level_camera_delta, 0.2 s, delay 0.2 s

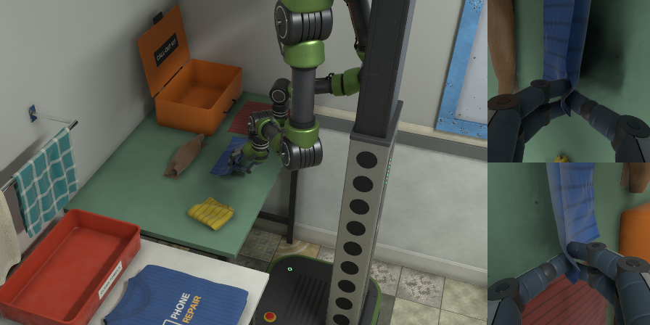R 54 1358 1960, -62 75 23, -70 -66 26, 0, tips 0 -5 142, 12 6 144, -12 6 144. L -21 1356 1761, -62 75 23, 70 66 -26, 0, tips 0 5 142, 12 -7 144, -12 -6 144. Base. Camera 1401, 1 60 80, 100 -1 0

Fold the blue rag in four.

R525512491501500503500t500517490i500487493m500486493 L525513491501500502500t500482490i500514494m500515493 B500500500
